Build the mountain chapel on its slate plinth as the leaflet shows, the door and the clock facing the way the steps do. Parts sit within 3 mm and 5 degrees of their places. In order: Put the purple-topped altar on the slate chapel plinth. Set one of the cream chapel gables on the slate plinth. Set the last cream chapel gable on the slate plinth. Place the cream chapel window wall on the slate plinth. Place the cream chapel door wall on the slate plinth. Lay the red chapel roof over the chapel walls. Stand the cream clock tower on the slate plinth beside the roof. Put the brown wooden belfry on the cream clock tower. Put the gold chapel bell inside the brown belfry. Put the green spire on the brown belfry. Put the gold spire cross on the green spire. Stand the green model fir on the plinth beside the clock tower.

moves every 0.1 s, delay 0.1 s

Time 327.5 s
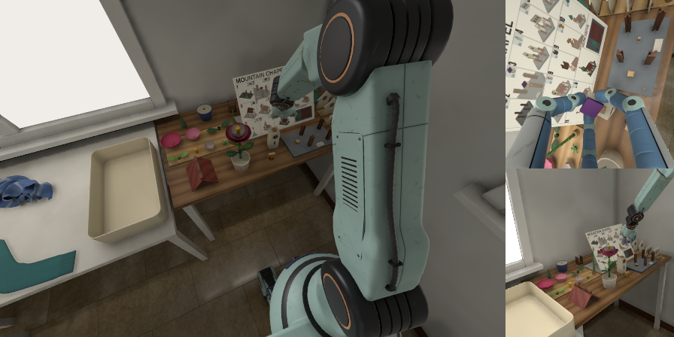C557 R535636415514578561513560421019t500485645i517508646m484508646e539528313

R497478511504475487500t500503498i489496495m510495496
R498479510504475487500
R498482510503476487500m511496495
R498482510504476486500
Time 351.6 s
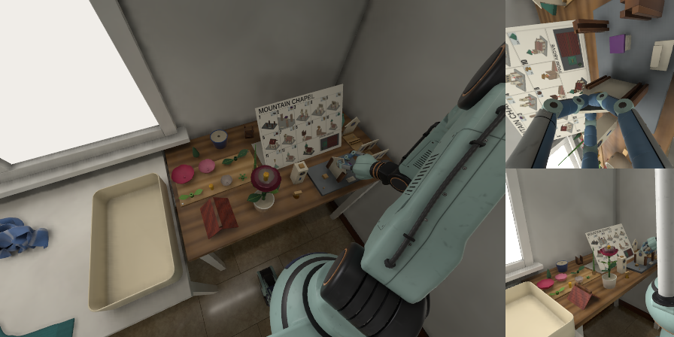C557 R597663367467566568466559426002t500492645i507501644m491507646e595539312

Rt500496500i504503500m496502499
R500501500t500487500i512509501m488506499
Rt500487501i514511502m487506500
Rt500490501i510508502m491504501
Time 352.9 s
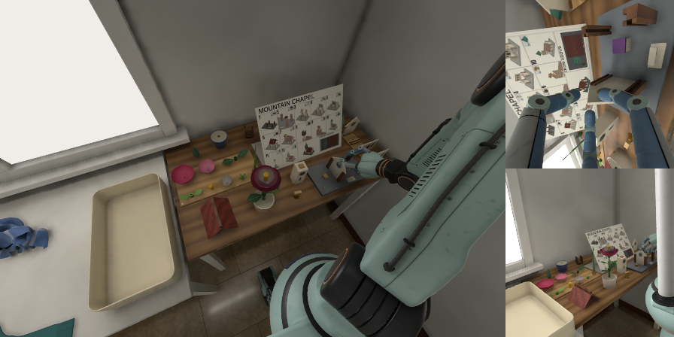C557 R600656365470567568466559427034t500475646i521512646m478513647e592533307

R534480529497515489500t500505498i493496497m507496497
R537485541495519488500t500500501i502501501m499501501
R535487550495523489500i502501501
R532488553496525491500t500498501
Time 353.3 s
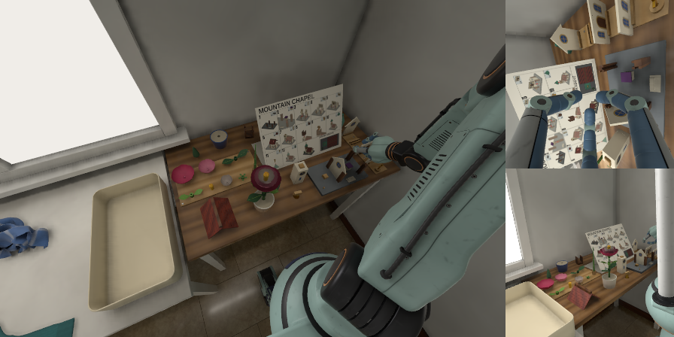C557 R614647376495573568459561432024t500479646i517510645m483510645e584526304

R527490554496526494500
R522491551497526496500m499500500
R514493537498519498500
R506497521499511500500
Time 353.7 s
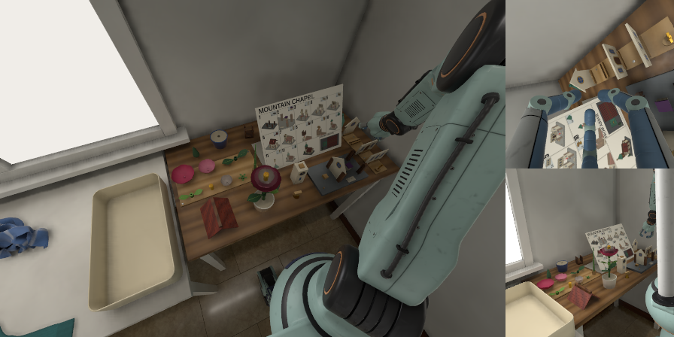C557 R627642399526575560442562448030t500477647i520511646m480512647e578530313

R504497513500508501500
R504498512500507501500
R506497513500507499500
R506497513500507499500
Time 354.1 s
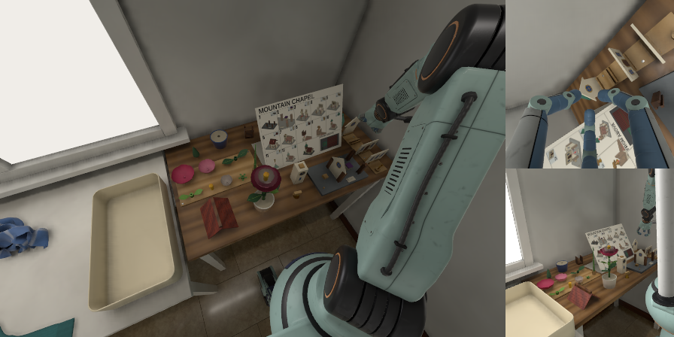C557 R629641406533576555434561456030t500477647i520511646m480511647e576534317

R505497512501507499500
R504498512501507499500
R506498521501513501500
R508498533502522502500
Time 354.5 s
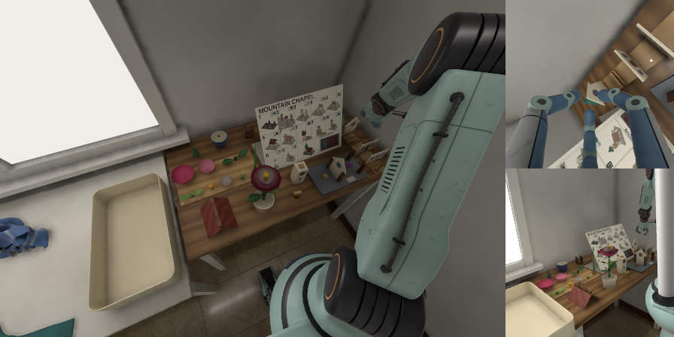C557 R631640411540576552430562463030t500477647i520511646m480511647e576536320

R504503538502526504500
R498509535502527507500
R491517527500525509500
R487523520499523511500
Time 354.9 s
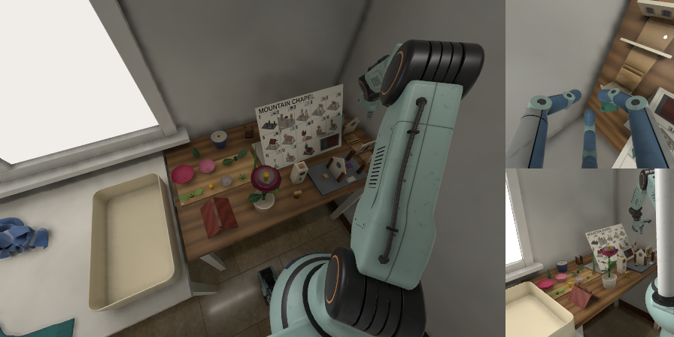C557 R633642425550578537418556492030t500477647i520511646m480511647e575550330

R486524512498518510500
R489519504498511507500
R493511500499506504500
hold
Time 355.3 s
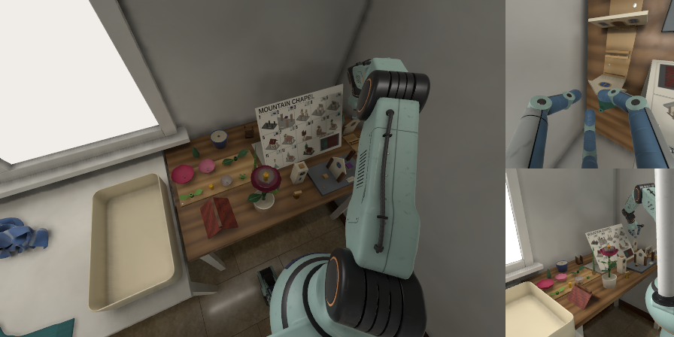C557 R627652430546586521412544515030t500477647i520511646m480511647e574566339

hold
hold
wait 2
R501505500
R502510500
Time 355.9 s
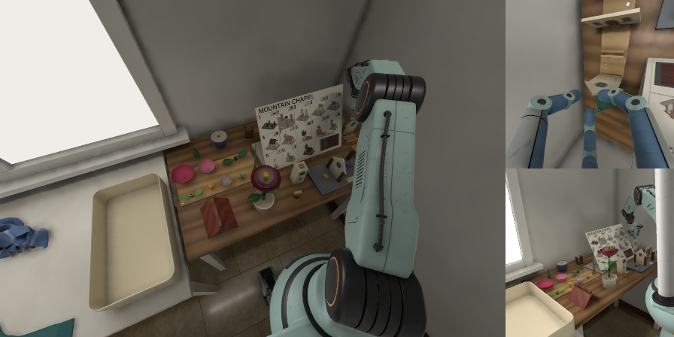C557 R627652430546587520411543516030t500477647i520511646m480511647e574567339

R503517500
R504520501500499500500
R505520502
R504518501
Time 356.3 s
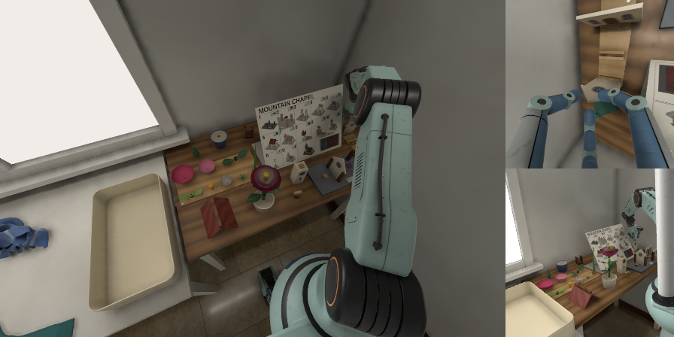C557 R628659430546587520411543516030t500477647i520511646m480511647e575571340

R502512501
R501507501
hold
hold
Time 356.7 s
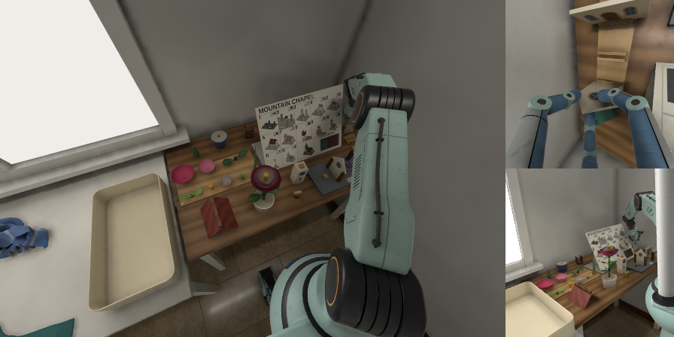C557 R629665430546587520411543515030t500477647i520511646m480511647e576576342

R500500500t500505500i496498500m505498500
hold
Rt500505500i496498500m505497500
Rt500505500i496498500m505497500
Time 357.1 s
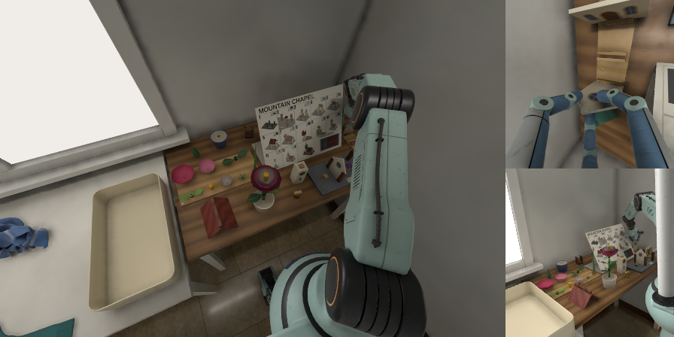C557 R629665430546587520411543515024t500480647i517510647m483510647e576576342

Rt500505500i496498500m504497500
Rt500505500i496497500m505497500
Rt500505500i496497500m505497500
Rt500505500i496497500m505497500
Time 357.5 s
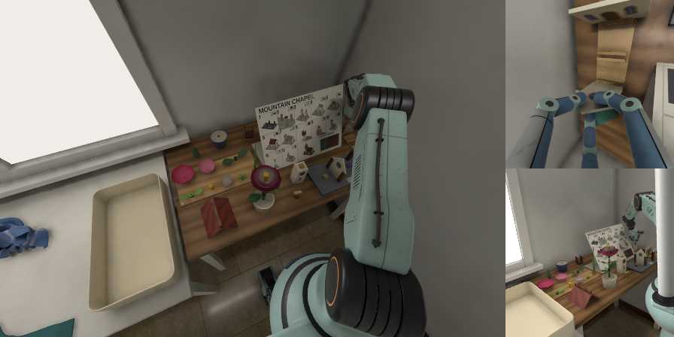C557 R629665430546587520411543515013t500486647i513508647m488507647e576576342

Rt500505500i495498500m501500499
Rt500506500i495498500m500500499
Rt500507499i495497500
Rt500505497i494497497m508495496
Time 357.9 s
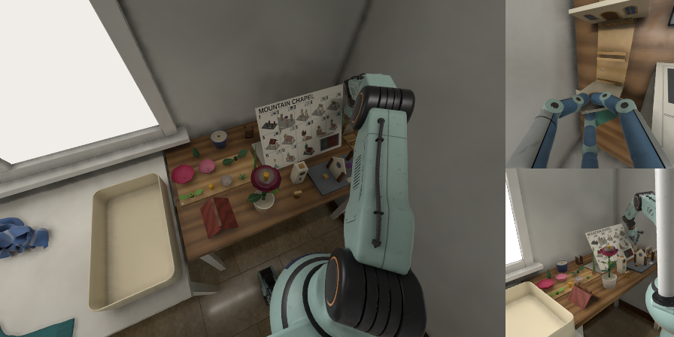C557 R629665430546587520411543515006t500491648i509505647m488507648e576576342

Rt500512492i485491489m520488488
Rt500519486i476486479m529483478
Rt500521485i474486477m530482476
R500497500t500521486
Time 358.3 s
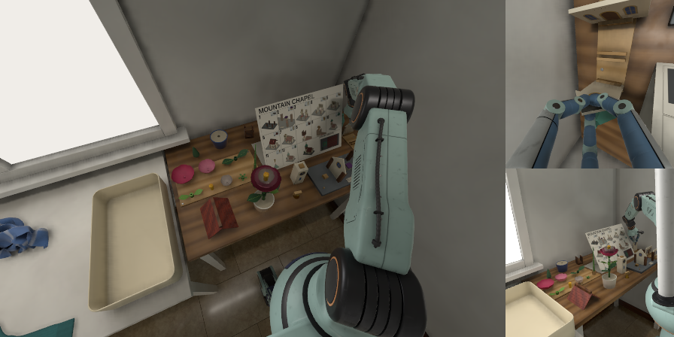C557 R629665430546587520411543515001t500493646i506503645m490506647e576576342

R500492500i475486479
R500485500
R500480500
R500480500
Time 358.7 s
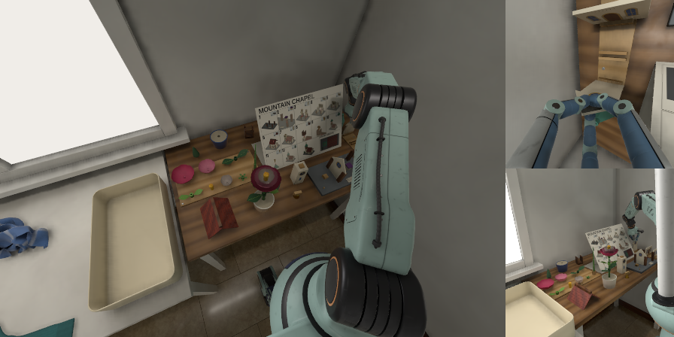C557 R629662430546587520411543515000t500494645i505502645m490506647e576574341

R500485499
R500491500
hold
hold
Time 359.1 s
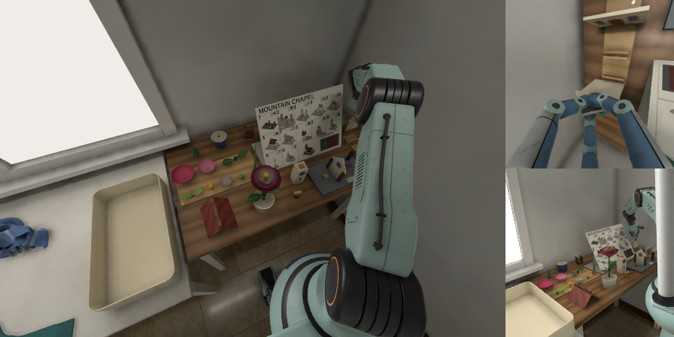C557 R629655430546587520411543515000t500494645i505502645m490506647e576570340

hold
R502498491498499498500
R504495480497496495500
R508487469497491491500
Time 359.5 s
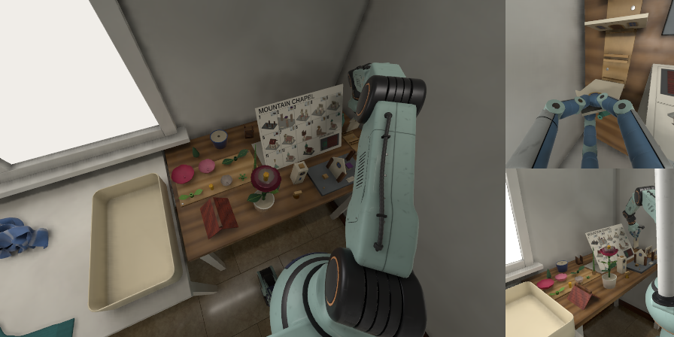C557 R630654427547586519412545513000t500494645i505502645m490506647e576569339

R512481461497486488500
R513478461499481487500
R511478466500477489500
R504482471500475493500
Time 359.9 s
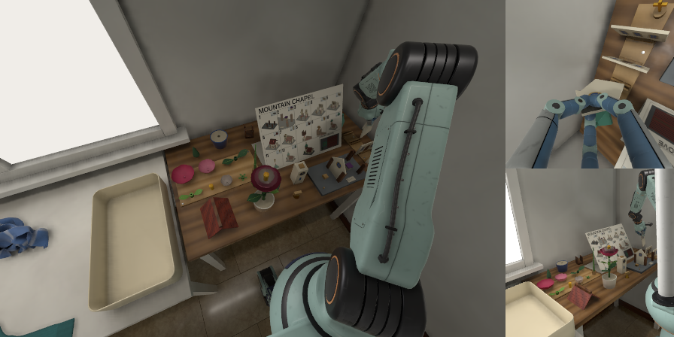C557 R635646413556577531421561492000t500494645i505502645m490506647e574549330

R499487474499474498500
R494490474498472501500
R490492475498473503500
R491495480499479503500
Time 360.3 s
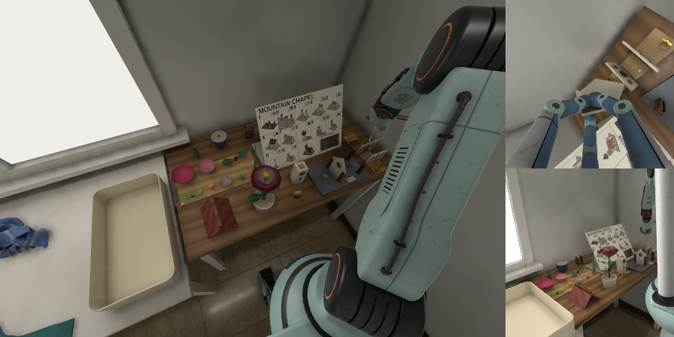C557 R634640402542576550432562461000t500494645i506502645m490506647e576534317

R494496488500486502500
R496497492501489501500
R496496492501489501500
R496495491501489501500
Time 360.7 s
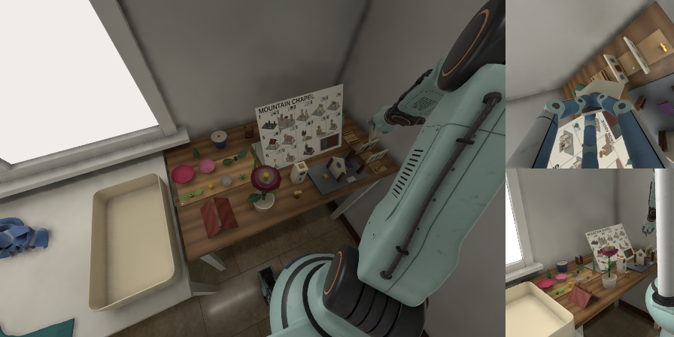C557 R631638397528577558441561447000t500494645i506502645m490506647e578529310

R493494486500484503500
R489493480499477505500
R488495475496474507500
R488499472493474508500
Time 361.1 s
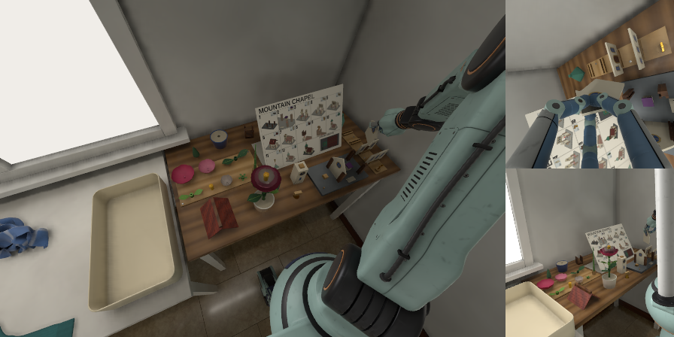C557 R626635390507578562455558432000t500494645i506502645m490506646e580526305

R492504475490476507500
R496508481488479505500
R500513488490484503500
R502516494494490502500
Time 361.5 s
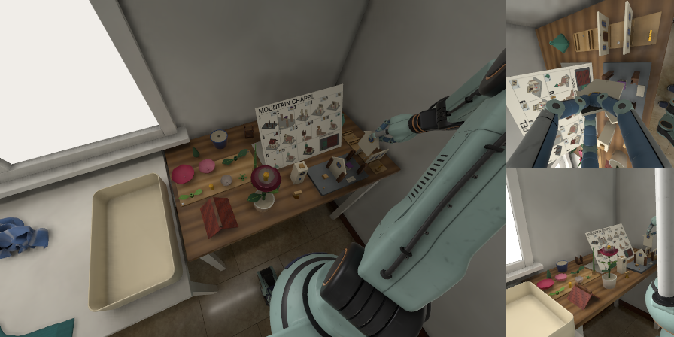C557 R623637379482586548477543413000t500494645i506502645m490506646e586527303

R502515499497495501500
R501511500
R500506500
hold
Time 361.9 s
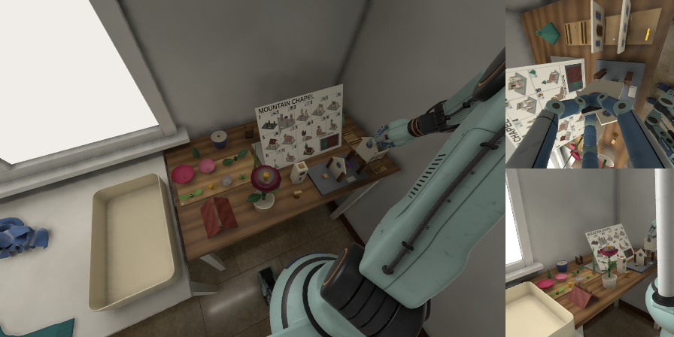C557 R623643378477588542483539410000t500494645i506502645m490506646e590531307

hold
hold
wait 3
R499501500500502500500
R498501500500503500500
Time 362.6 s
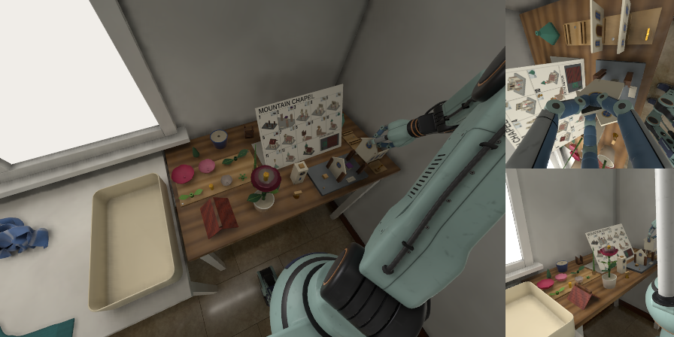C557 R623644378478588543482539410000t500494645i506502645m490506646e590531307

R498502500
R499504500
R500508500
R501509500
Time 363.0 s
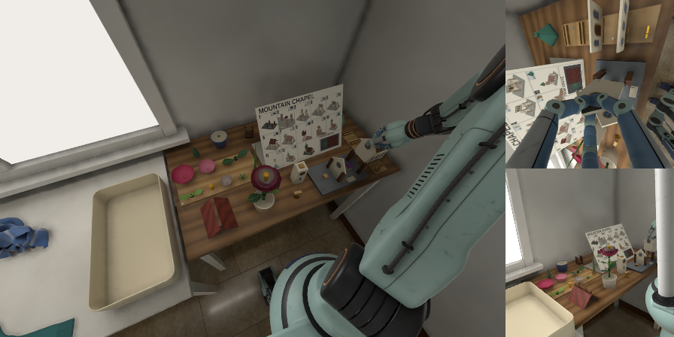C557 R623645378479588543480539410000t500494645i506502645m490506646e589531307

R501506500
hold
hold
R500506500
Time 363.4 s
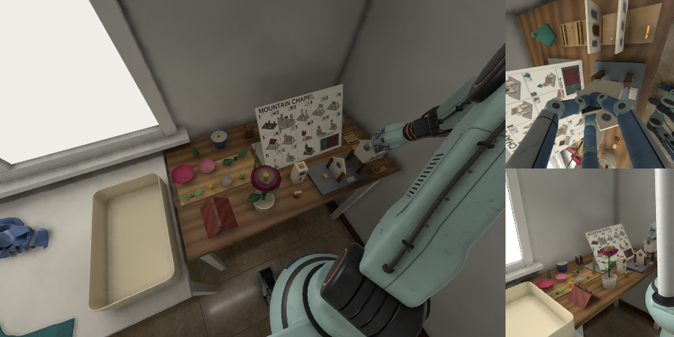C557 R623647378479588543480539410000t500494645i506502645m490506646e590532308

R500514500
R500522500
R500526500
R500526499
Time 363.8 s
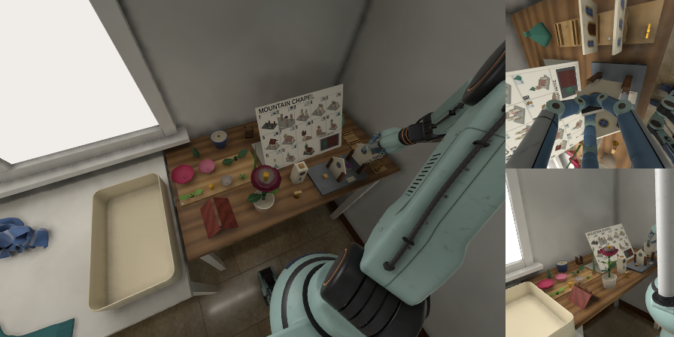C557 R623654378478588543480539410000t500494645i506502645m490506646e592535310

R500522500
R500514500
R500508500
hold
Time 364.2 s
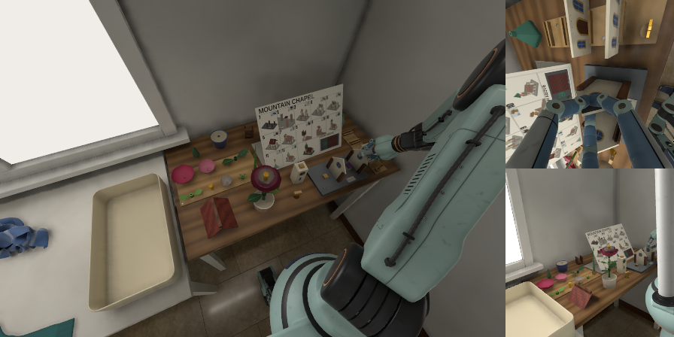C557 R623663378478588543480539410000t500494645i506502645m490506646e595541314

hold
hold
R500497500
R500493500
R500488500
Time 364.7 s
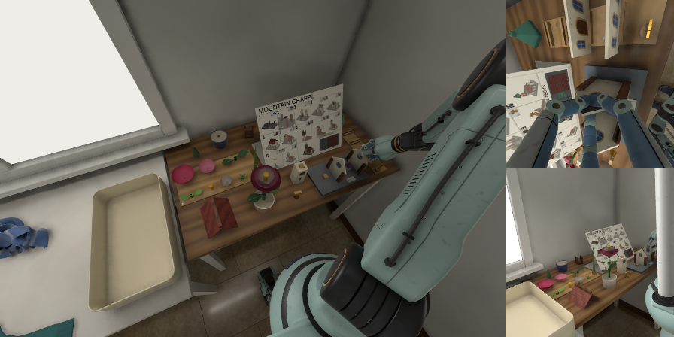C557 R623662378479588543480539410000t500494645i506502645m490506646e595541314

R500484500
R500481500
R500480500
R500480500
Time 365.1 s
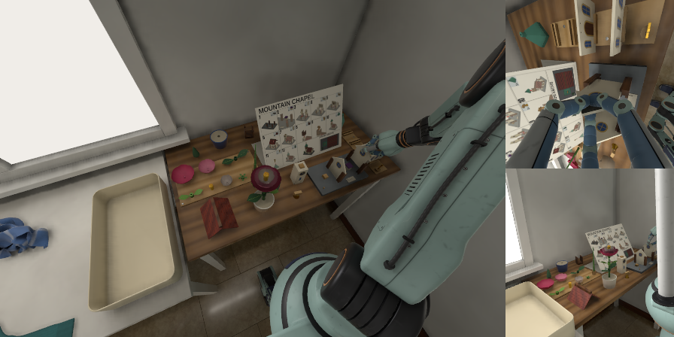C557 R623655378479588543480540410000t500494645i506502645m490506646e593537311

R500480500
R500481500
R500482500500500501500
R500486500
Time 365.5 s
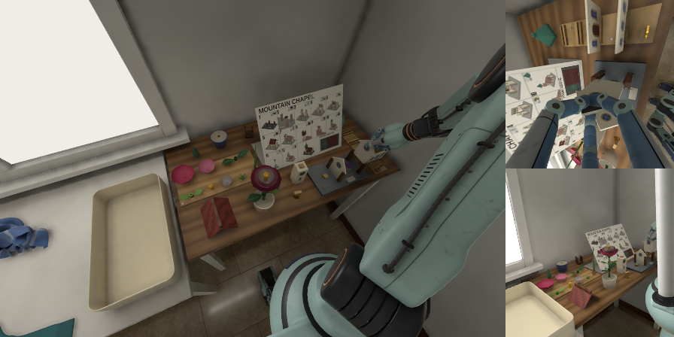C557 R623646378479588543480540410000t500494645i506502645m490506646e590532308

R500491500
R500496500
hold
hold
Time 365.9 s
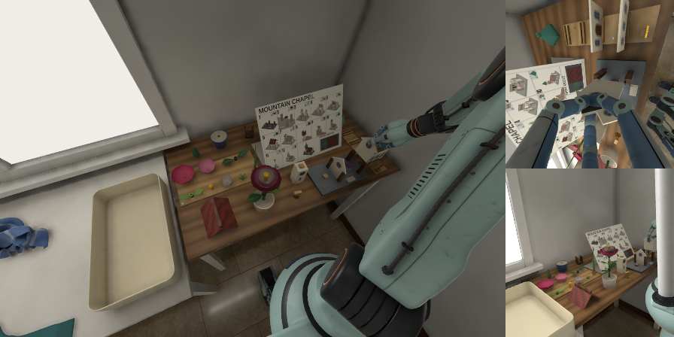C557 R623643378478587543480539410000t500494645i506502645m490506646e589530306

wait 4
R500501500
R500502500500500499500
R500504500
R499505500
R500508500
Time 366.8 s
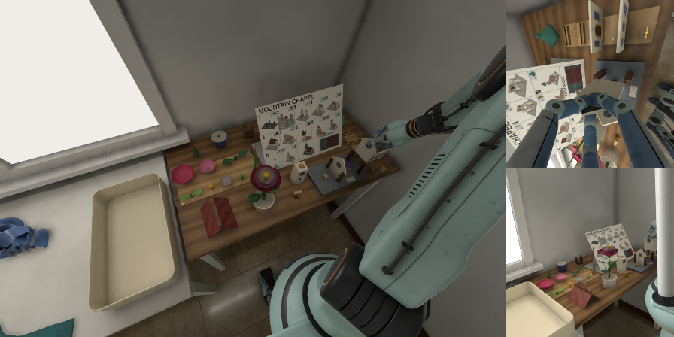C557 R623644378479588543480540410000t500494645i506502645m490506646e589531307

R500509500
R500506500
hold
hold
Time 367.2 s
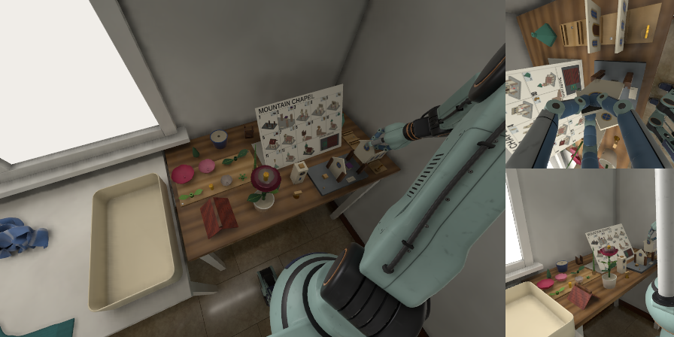C557 R623647378479588543480539410000t500494645i506502645m490506646e590532308

hold
R500507500
R500514500
R500522500
R500526500
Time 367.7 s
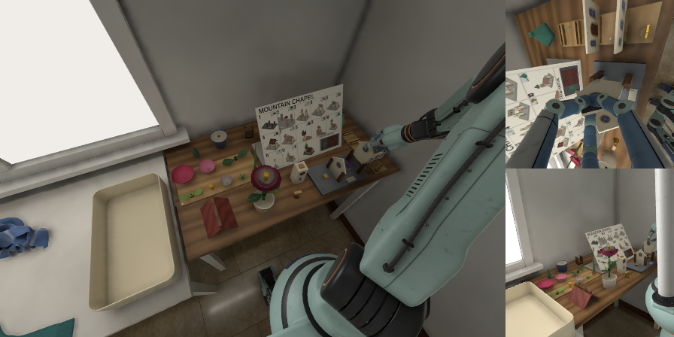C557 R623650378479588543480539410000t500494645i506502645m490506646e591534309

R500526500500501500500
R500522500
R500515500
R500508500
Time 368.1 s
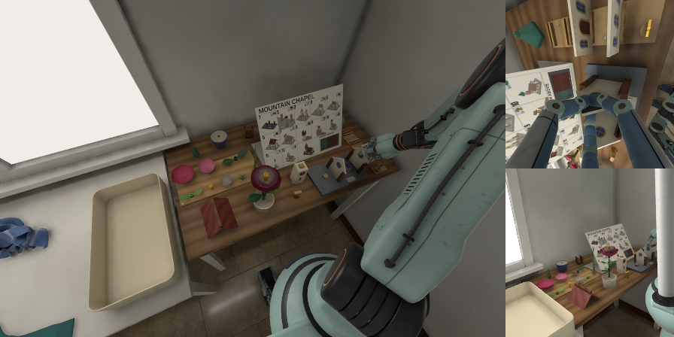C557 R623661378479588543480539410000t500494645i506502645m490506646e595540313

R500503500
hold
hold
R500497500
R500493500
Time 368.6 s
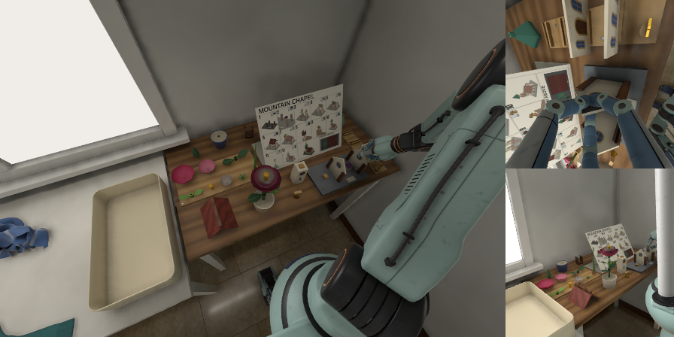C557 R623663378479588543480539410000t500494645i506502645m490506646e595541314

R500488500
R500484500
R500481500
R500480500
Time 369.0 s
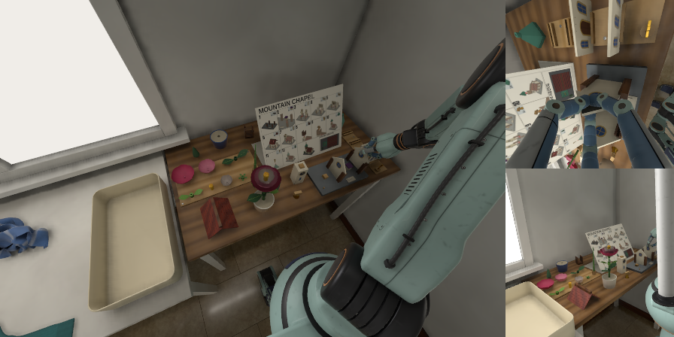C557 R623658378479588543480540410000t500494645i506502645m490506646e594538312

R500480500
R500480500
R500481500
R500482500
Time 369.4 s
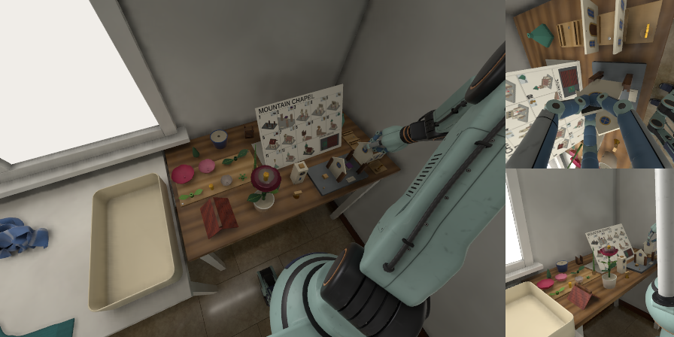C557 R623649378479588543480540410000t500494645i506502645m490506646e591533309

R500486500
R500491500
R500496500
hold
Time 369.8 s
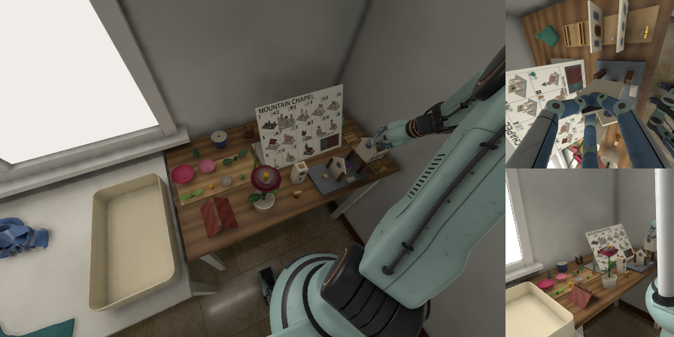C557 R623643378479588543480540410000t500494645i506502645m490506646e589530306

hold
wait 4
R500501500
R500502500
R500504500500500501500
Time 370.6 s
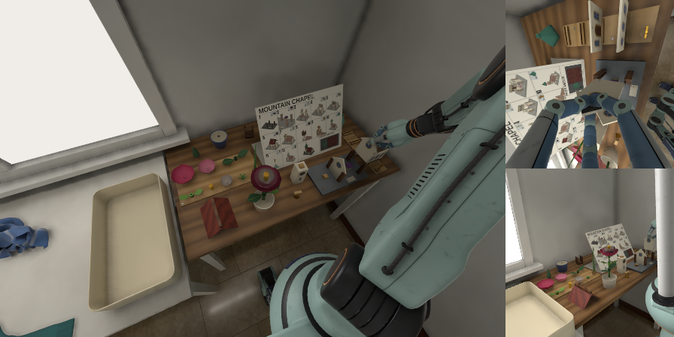C557 R623643378479588543480539410000t500494645i506502645m490506646e589530306

R500506500
R501508500
R500509500
R500506500
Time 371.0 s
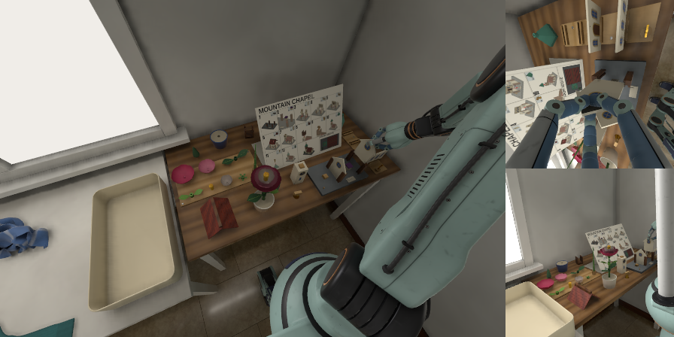C557 R623646378478587543479539410000t500494645i506502645m490506646e590532307

R500502500
hold
hold
R500506500
R500514500
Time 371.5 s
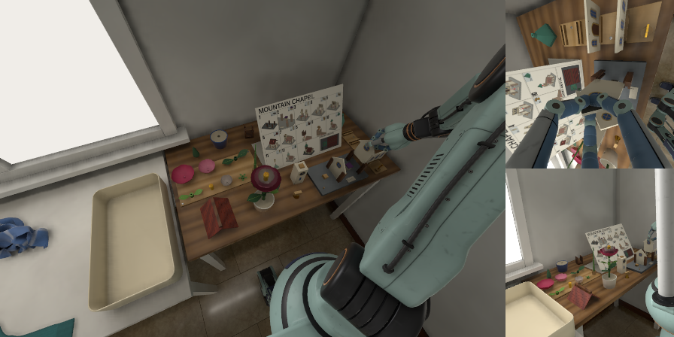C557 R623647378478587543479539410000t500494645i506502645m490506646e590532308

R500522500
R500526500
R500526500
R500522500
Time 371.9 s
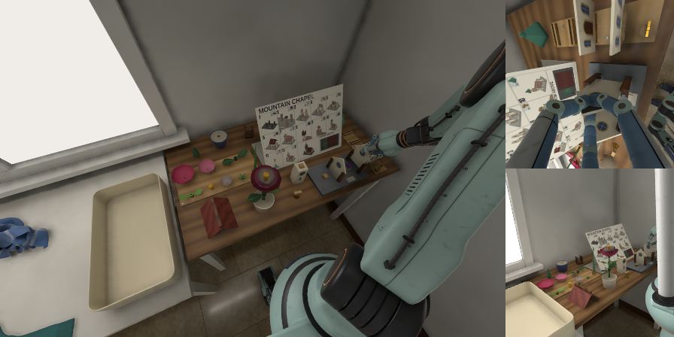C557 R623657378478587543479539410000t500494645i506502645m490506646e593537311

R500514500
R500508500
hold
R500501500
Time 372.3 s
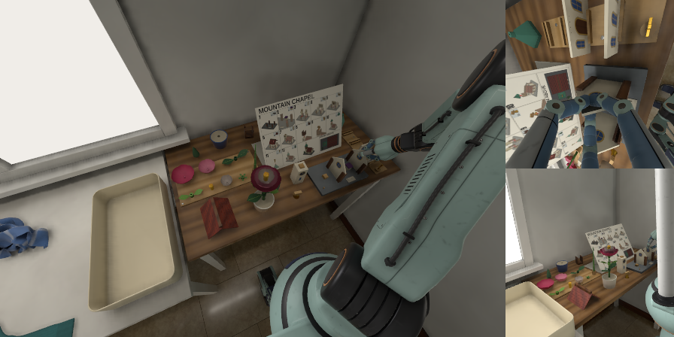C557 R623663378478587543479539410000t500494645i506502645m490506646e595541314

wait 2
R500497500
R500493500
R500488500
R500484500
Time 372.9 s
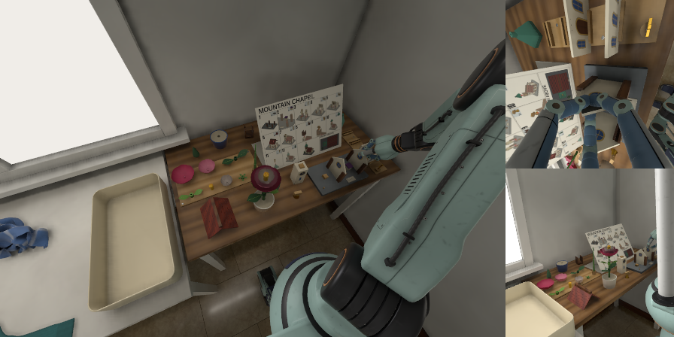C557 R623662378478587543479539410000t500494645i506502645m490506646e595540313

R500481500
R500480500
R500480500
R500479500
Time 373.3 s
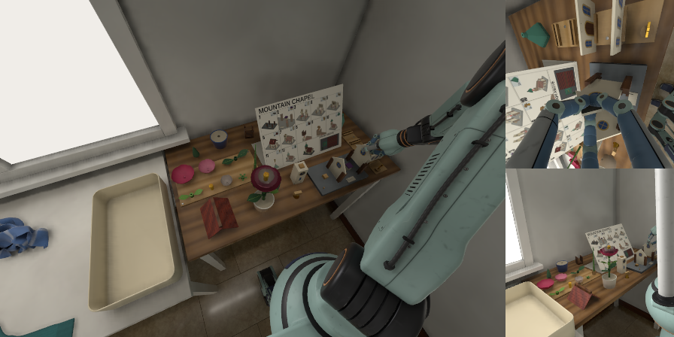C557 R623654378478587543479539410000t500494645i506502645m490506646e593536310

R500480500
R500482500
R500487500
R500492500
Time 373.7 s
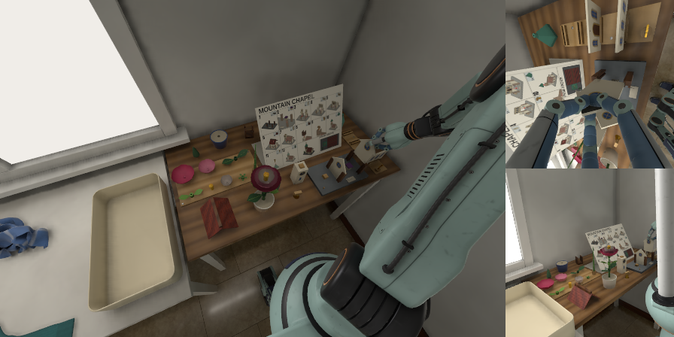C557 R623645378478587543479539410000t500494645i506502645m490506646e590531307

R500496500
hold
hold
hold
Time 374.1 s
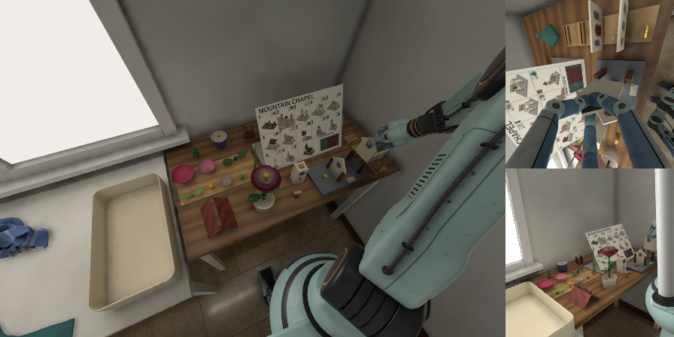C557 R623643378478587543479539410000t500494645i506502645m490506646e589530306

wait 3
R500501500
R500502501
R500504501
R500506500
R500508499
